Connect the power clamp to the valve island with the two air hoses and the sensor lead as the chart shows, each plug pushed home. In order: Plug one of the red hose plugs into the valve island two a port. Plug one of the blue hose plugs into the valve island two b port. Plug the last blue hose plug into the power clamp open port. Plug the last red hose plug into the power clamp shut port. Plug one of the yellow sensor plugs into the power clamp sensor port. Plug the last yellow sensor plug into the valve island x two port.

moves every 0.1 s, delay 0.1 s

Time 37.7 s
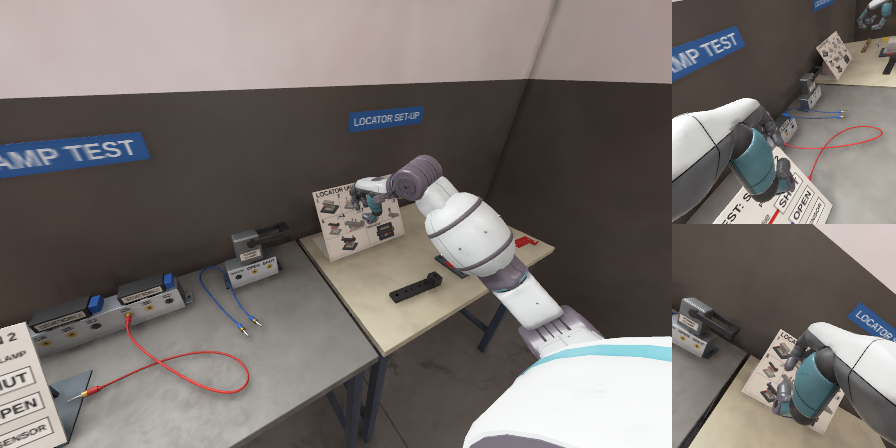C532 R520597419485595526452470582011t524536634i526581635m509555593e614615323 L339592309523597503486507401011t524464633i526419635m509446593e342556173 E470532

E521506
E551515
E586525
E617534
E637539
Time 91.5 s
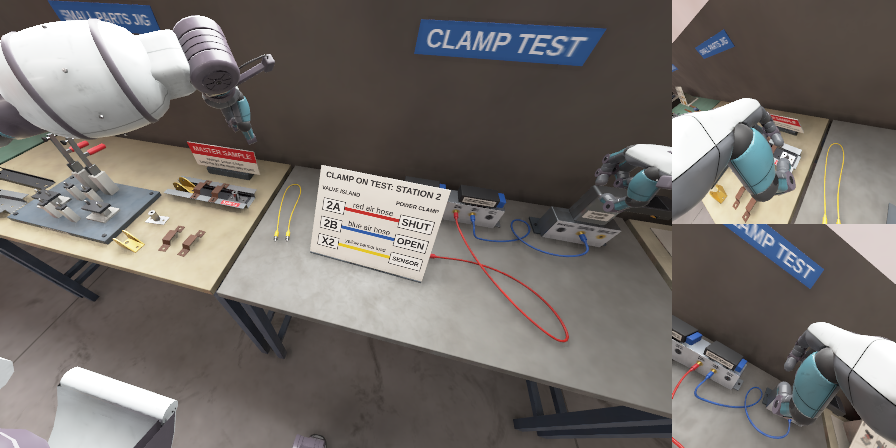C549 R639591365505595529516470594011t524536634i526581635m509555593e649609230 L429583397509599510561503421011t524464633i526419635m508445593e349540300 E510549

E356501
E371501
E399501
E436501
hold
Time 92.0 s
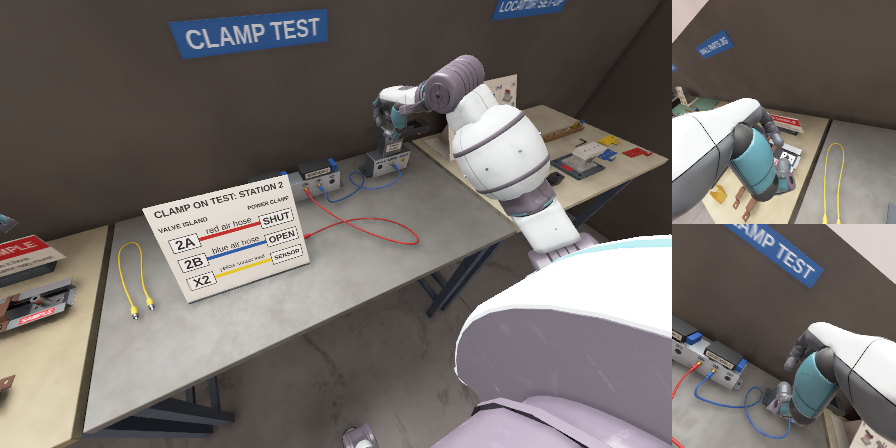C549 R526590422486595526454470584011t524536634i526581635m509555593e618609322 L341583317501599514597503476011t524464633i526419635m508445593e338539191 E472549

hold
hold
hold
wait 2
R490511492498500501500
R480523484495499502500
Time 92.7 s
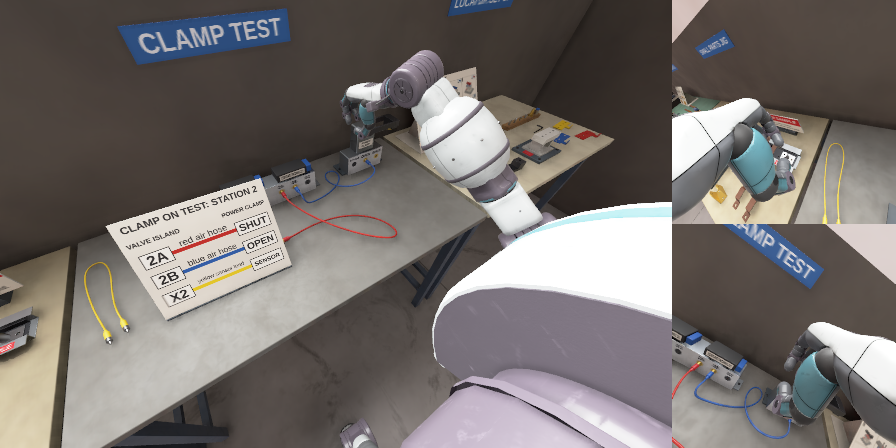C549 R512590423484595525448470580011t524536634i526581635m509555593e611609331 L336583305500599514599503483011t524464633i526419635m508445593e342539179 E468549

R471535477492499502500
R467537474492499502500
R464541471491499503500
R464543471491499503500
R463543471490499504500
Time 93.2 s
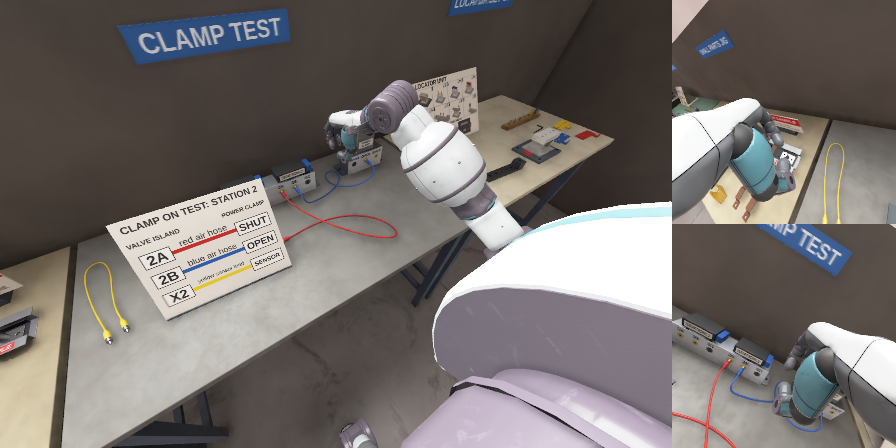C549 R498607411480597513448478583011t524536634i526581635m509555593e604619327 L336583305500599514599502483011t524464633i526419635m508445593e342539179 E468549

R463543470490499504500
R463544470490499503500
R463544470491499503500
R463544471491500504500
R464544471491500504500
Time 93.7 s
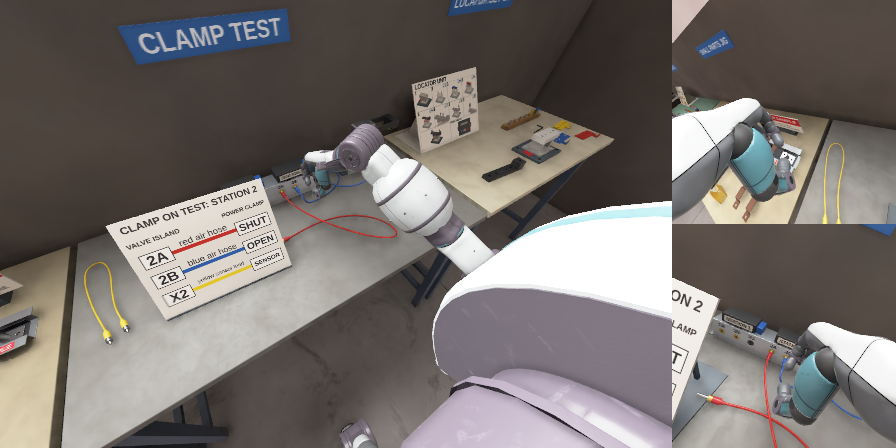C549 R479629395474597496448490585011t524536634i526581635m509555593e593631319 L336583305500599514599503483011t524464633i526419635m508445593e342539179 E468549

R465545471491500503500
R468545474492501503500
R477543481494501503500
R487537488497500502500
R496521495
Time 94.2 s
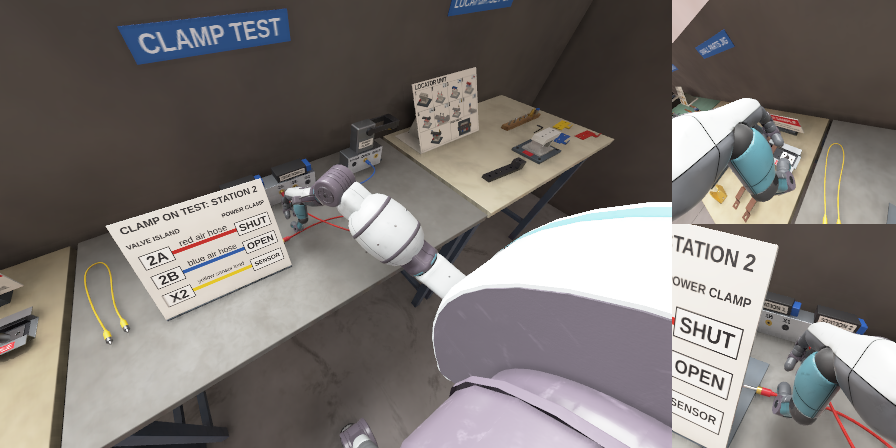C549 R462651381469593482449499586011t524536634i526581635m509555593e583642308 L336583305500599514599503483011t524464633i526419635m508445593e342539179 E468549

R499508499500500500500
hold
hold
R494514496500497500500
R489526492500494500500
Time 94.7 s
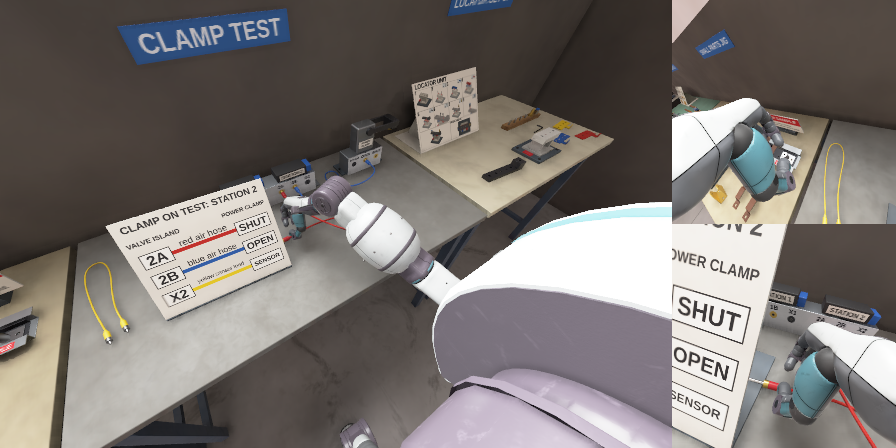C549 R461657380468593481449500586011t524536634i526581635m509555593e582643306 L336583305500599514599503483011t524464633i526419635m508445593e342539179 E468549

R489528491499495500500
R493518496
R497511498
R499508499
hold
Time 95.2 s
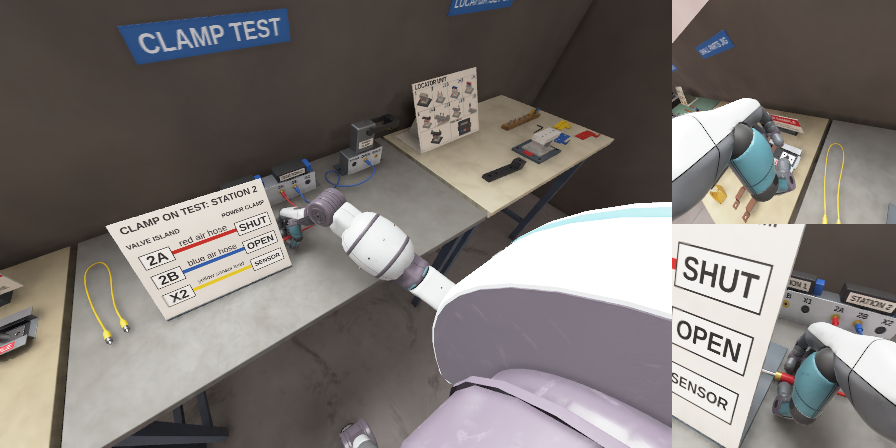C549 R457667377470593479444501583011t524536634i526581635m509555593e581645304 L336583305500599514599503483011t524464633i526419635m508445593e342539179 E468549

R500503500
Rt500498500
Rt500501500i501498500m500500499
Rt500504499i501495499m500499496
Rt501510497i502490496
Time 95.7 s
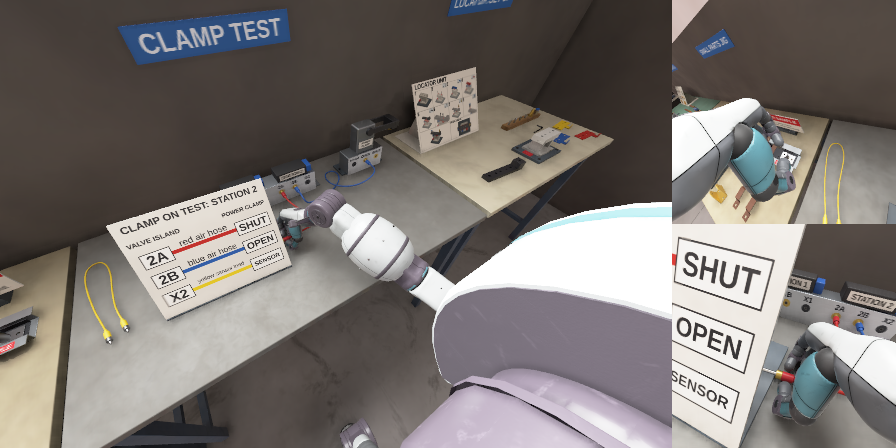C549 R457668377469593479444500583011t525536632i526580635m509555592e580645304 L336583305500599514599502483011t524464633i526419635m508445593e342539179 E468549

Rt501516494i502485493m500500496
Rt501515494i502486494m500500496
Rt501514495i502488495m500500496
Ri502487495m500500496
Rt501515494i502486494m500500496
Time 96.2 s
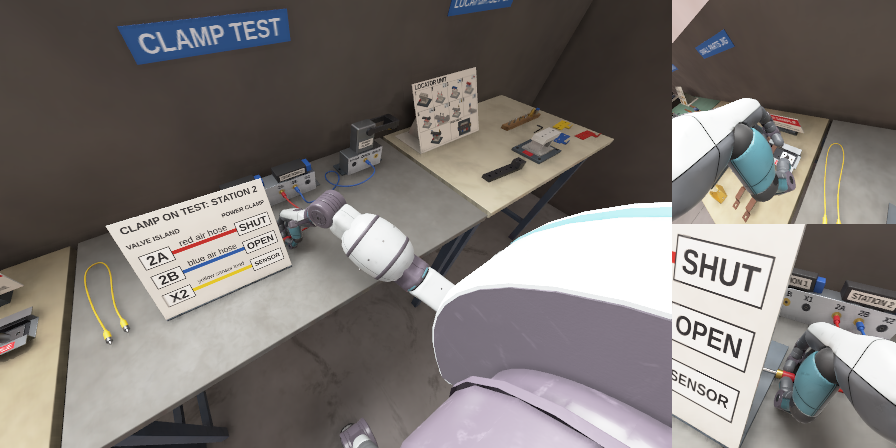C549 R457668377469593479444500583000t525544631i527572633m509554585e581645304 L336583305500599514598503483011t524464633i526419635m508445593e342539179 E468549

Ri503485493m500500496
Rt502516493m500500497
R500501500m500501497
R500499500
R500496500
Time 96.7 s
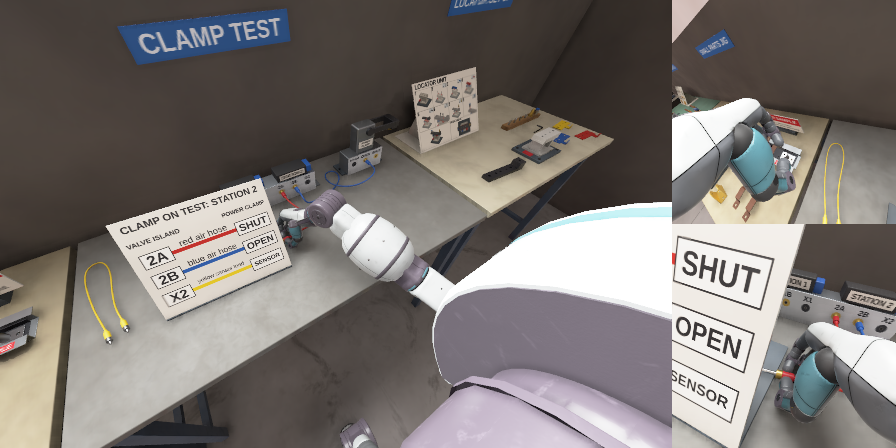C549 R457668377469593479444500583000t525545632i528572634m509555580e581645304 L336583305500599514599503483011t524464633i526419635m508445593e342539179 E468549

R499493500
R499487500t502512494i501488494m500501499
R500483500t501508496i500491496m500501498
R501478501t501505497i500494497m500501499
R500477500
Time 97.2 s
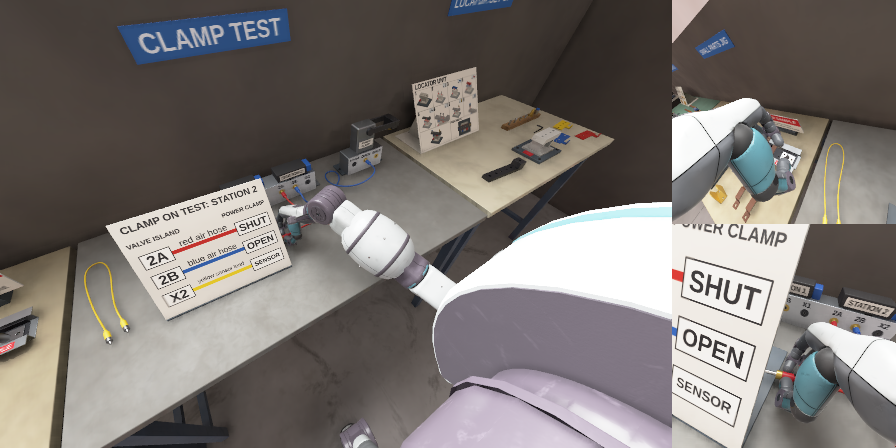C549 R457663377469593479444500583000t524544632i527572634m509556578e580644305 L336583305500599514598503483011t524464633i526419635m508445593e342539179 E468549

R500484500i501494497m500500501
R500494500
hold
hold
hold
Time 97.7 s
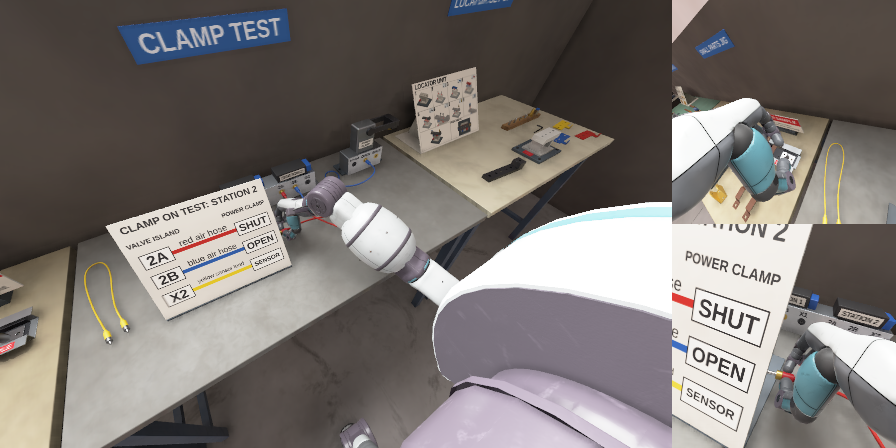C549 R457657377469593479444500583001t524543632i527572634m509556578e580643307 L336583305500599514599503483011t524464633i526419635m508445593e342539179 E468549

hold
R508492507500505499500
R518484516499511499500e499501499
R528477524498517498500t501508497i501493497e500499501
R534478529497520497500t502510496i502491496
R538479534498521497500t502511495i502490495
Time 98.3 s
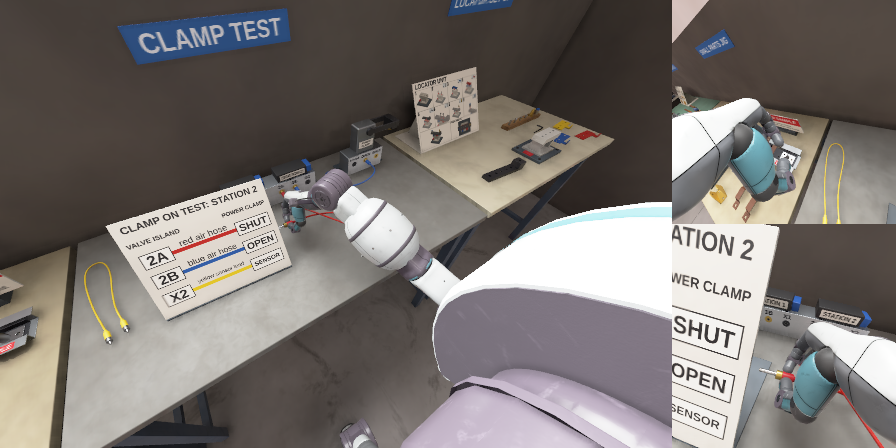C549 R463651383468593482456502590000t524544632i527572634m509556578e580643307 L336583305500599514599502483011t524464633i526419635m508445593e342539179 E468549

R541485536498521497500t502513494i502488494
R543491536497520497500t503514493i503486493
R543493537497520497500t503516492i503485492
R543496538498519497500i502485491
R543497538498519498500t503518491i501483491
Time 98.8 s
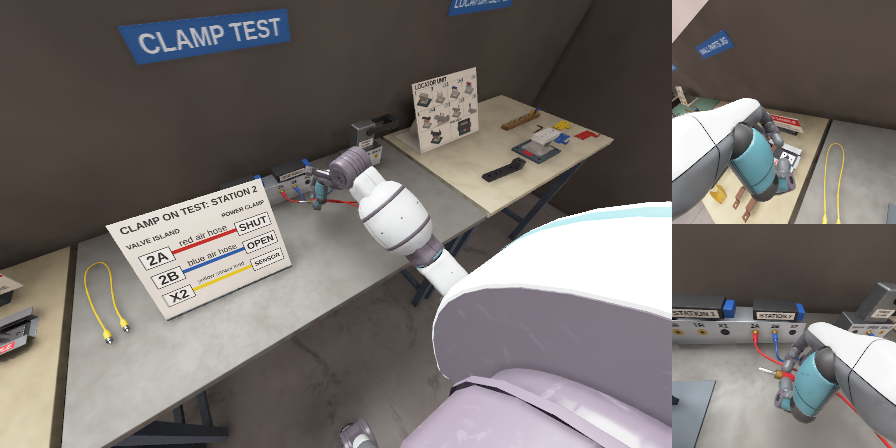C549 R483644401466593489490508599000t525544632i529572634m509556578e582641310 L336583305500599514599502483011t524464633i526419635m508445593e342539179 E468549

R543498538498519498500t503516492i503485492
R543498537498518498500t503517492i503484491
R543499537498518498500t503518491i501483490
R543500537497518499500t502516492i501485491
R542501537497518499500t503517492i503484491
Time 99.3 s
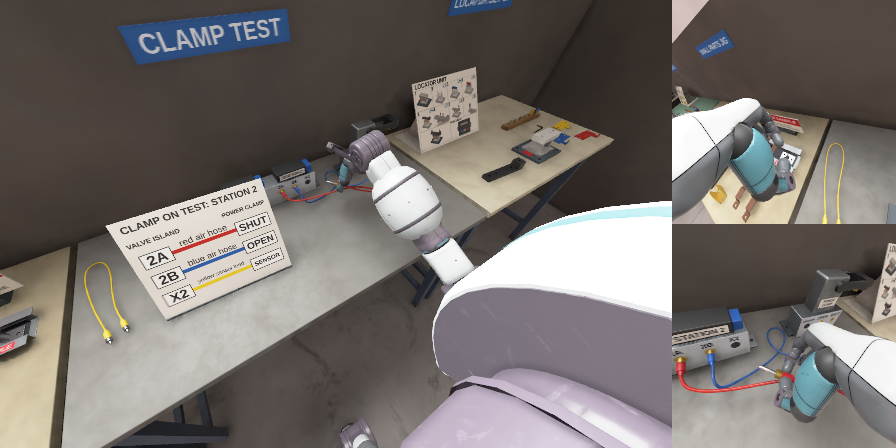C549 R505643421465594496523513597000t525545632i528572635m509556578e583638315 L336583305500599514598503483011t524464633i526419635m508445593e342539179 E468549

R542500537498518499500t503518491i503483490e499490516
R542502537498519499500e499489516
R543502538498519499500t503516492i500484491e497489517
R542503537497519499500e495488518
R542505536497519499500t503517491i504483490
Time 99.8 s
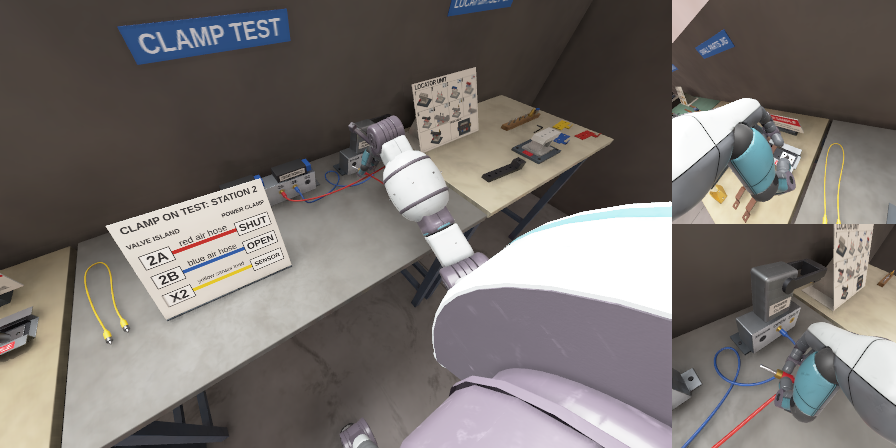C549 R526644441464593502552518583000t525545632i527572635m509556578e581633322 L335583305500599514598503483011t524464633i526419635m508445593e342539179 E468549

R541506537498520500500t502518491i504482490
R540510536498521500500
R538516535498523501500
R534522533498522501500
R520526528498516500500
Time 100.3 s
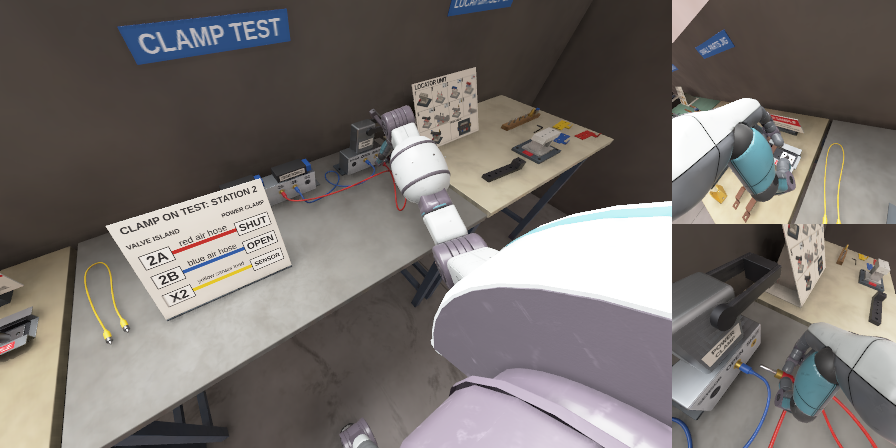C549 R547648460465593509578524558000t525545632i527572635m509556578e576627333 L335583305500599514599503483011t524464633i526419635m508445593e342539179 E468549

R506525521499509499500
R499516512
hold
hold
R500500499501500499500
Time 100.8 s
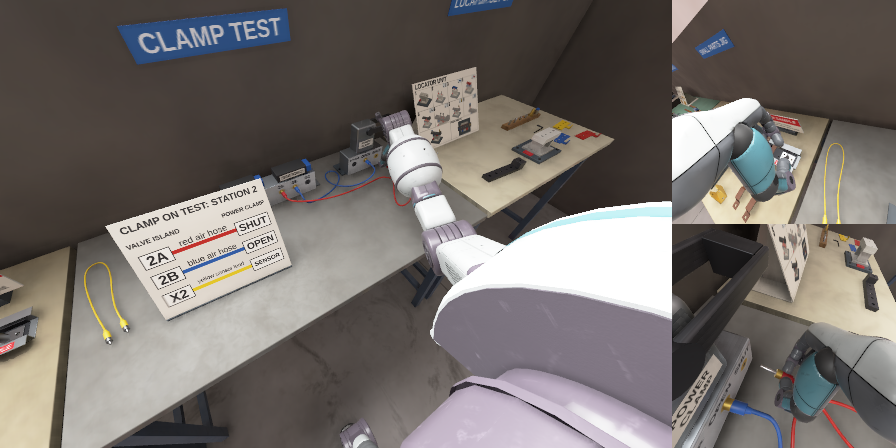C549 R552657469466593512586526545000t525545633i527572635m509556578e570623338 L336583305500599514599502483011t524464633i526419635m508445593e342539179 E468549

hold
hold
hold
R495501504
R490502507
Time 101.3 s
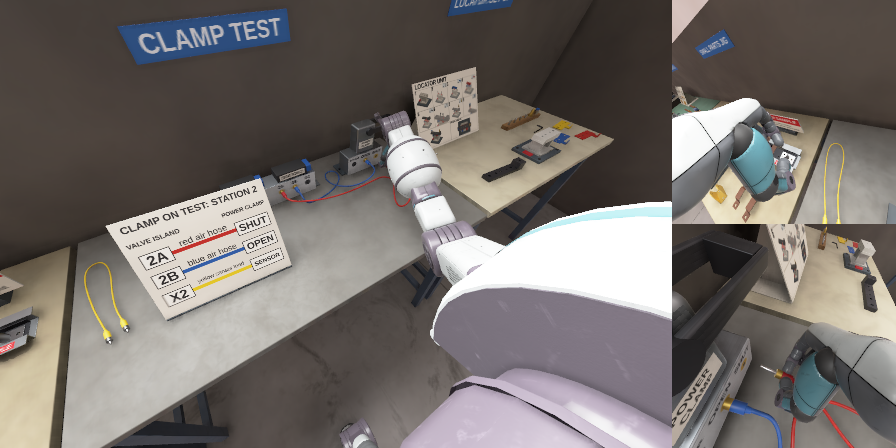C549 R552657469466593513586525545000t525545633i527572635m509556578e570623338 L336583305500599514599502483011t524464633i526419635m508445593e342539179 E468549

R489502509
R492501509
R495500508
R496500506
R497500505
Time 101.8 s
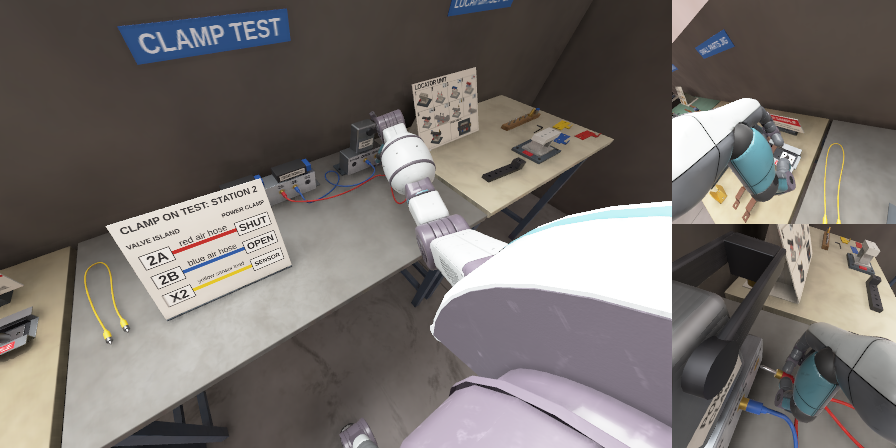C549 R548658473466593513586525545000t525545633i527572635m509556578e566620341 L336583305500599514599503483011t524464633i526419635m508445593e342539179 E468549

R497500504
R499500503
hold
hold
hold
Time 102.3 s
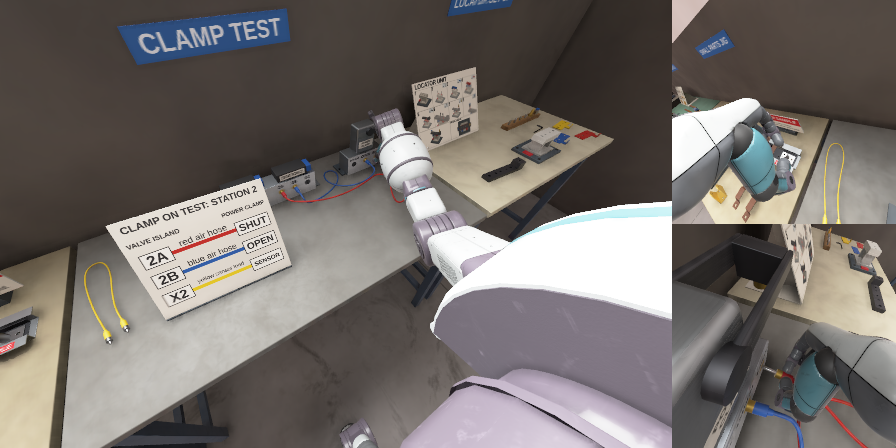C549 R547658475466593513586525545000t525545633i527572635m509556578e564619343 L336583305500599514599503483011t524464633i526419635m508445593e342539179 E468549

hold
R499498503
R499496507
R498496508
R498497507
R496499506
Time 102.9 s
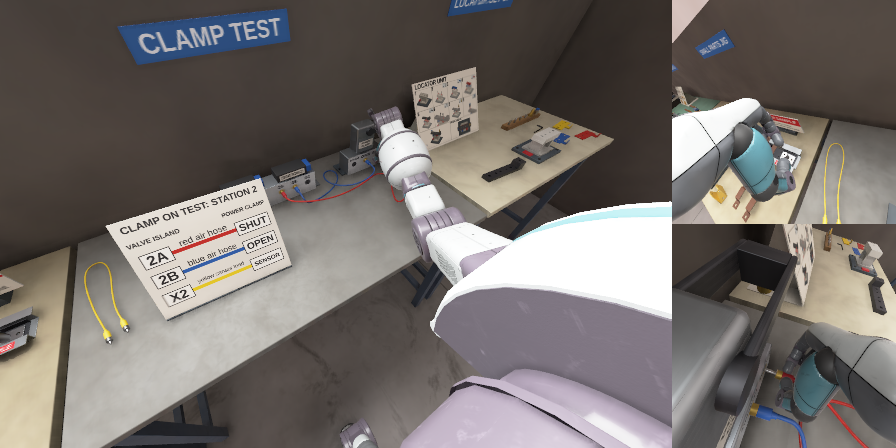C549 R547657477466593513586525545000t524545633i527572636m509556578e563617345 L335583305500599514599503483011t524464633i526419635m508445593e342539179 E468549

R496500506
R496500505
hold
hold
hold
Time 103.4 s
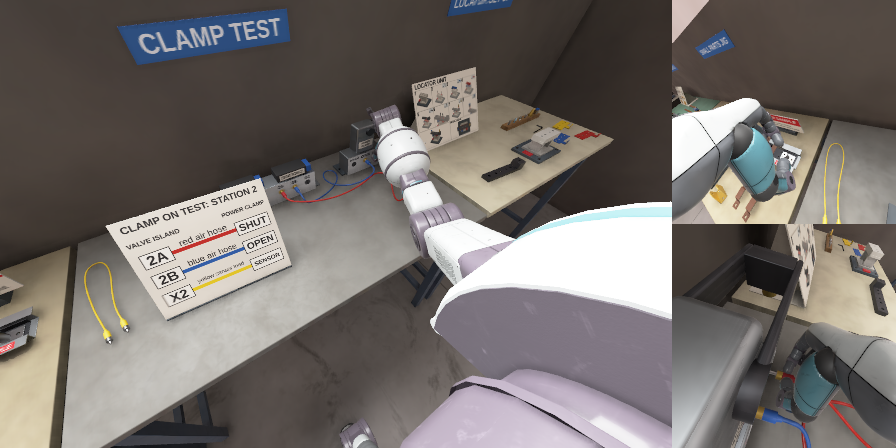C549 R546657479467593513586525545000t523545633i527572636m509556578e562616346 L335583305500599514598503483011t524464633i526419635m508445593e342539179 E468549

R499501501t502509495i502490495
R500501499t500500499i500499500e505501499
R503501494t500499500i500501500
R506502489
R508504486t500499500i500500499
R509506486i500500499
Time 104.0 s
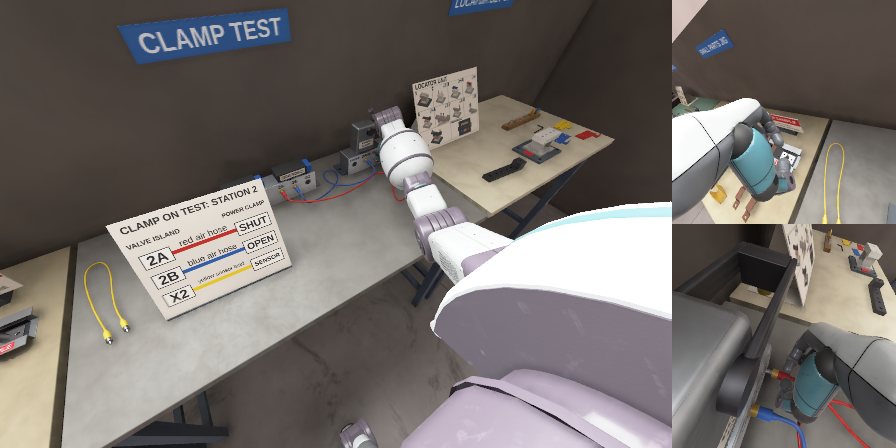C549 R548657476467593513586524545002t524543633i527574636m509556578e565617344 L336583305500599514599502483011t524464633i526419635m508445593e342539178 E468549

Rt499495500i499505500m500500501
R502501497t500494500i499507500m500499506
Rm500498509
Ri500502500m500498509
Rm500500507
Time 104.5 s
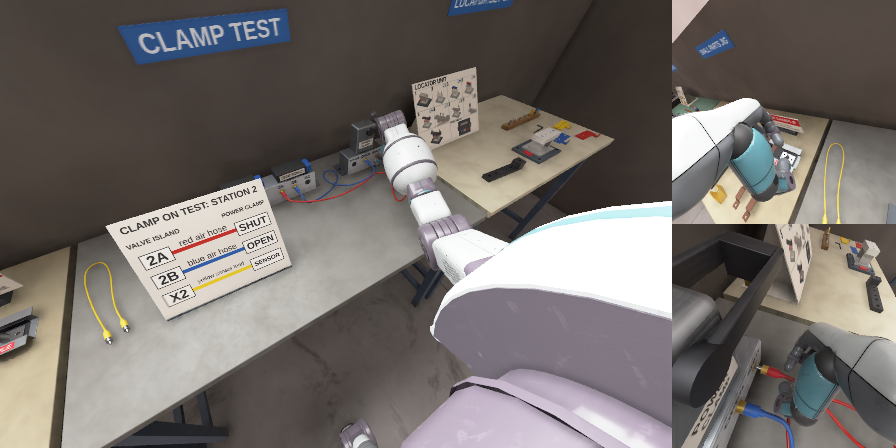C549 R549658473466593513586524545010t523537633i526580635m509554586e568621341 L336583305500599514599502483011t524464633i526419635m508445593e342539179 E468549

Rt501499501m500500505
hold
R500499501m500500502
hold
hold
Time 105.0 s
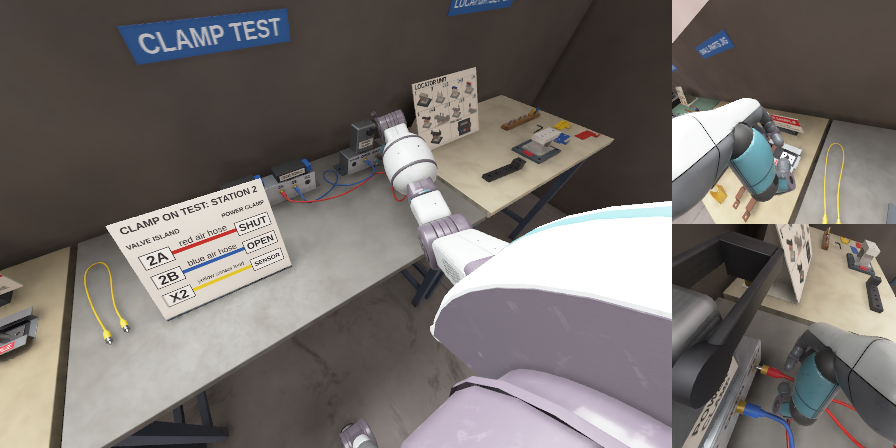C549 R549658473466593513586525545011t524536634i526580636m509554592e567620341 L336583305500599514599503483011t524464633i526419635m508445593e342539179 E468549

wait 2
Rt500503500i500496500
Rt500505500i501495500
Ri501495500
Rt500503500i501495500
Rt500502500i500495500
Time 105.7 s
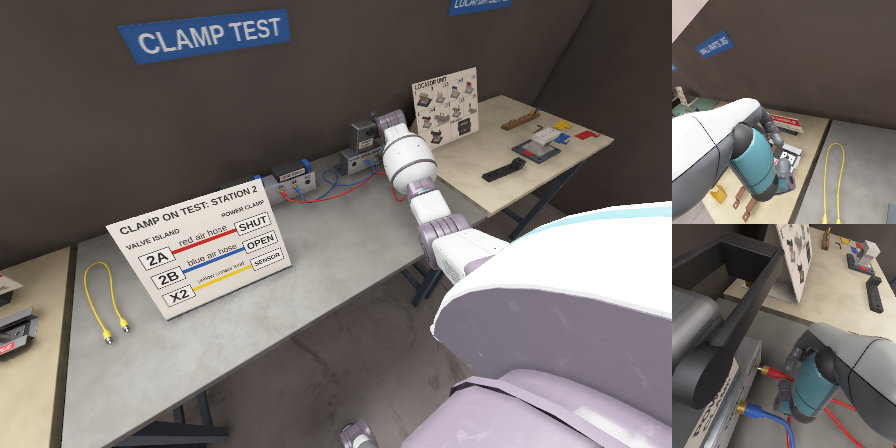C549 R549658473466593513586525545004t524540634i527576636m509554593e567620341 L336583305500599514599503483011t524464633i526419635m508445593e342539179 E468549

Rt500503500i500495500
Rt500504500i501495500
Rt500504500i501495500
Rt500504499i501495499
Rt500500499i500499499
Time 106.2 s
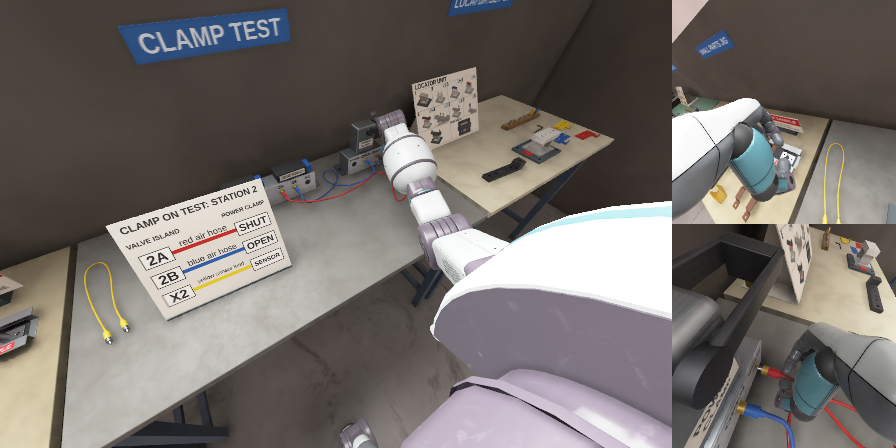C549 R549658473466593513586524545000t525544634i528568636m509554593e567620341 L336583305500599514599503483011t524464633i526419635m508445593e342539179 E468549

Rt500507496i501494496m500500498
Rt501511494i502490494m500499496
Rt501512494i502488494
Rm500500496
R499499501t501512494m500500496
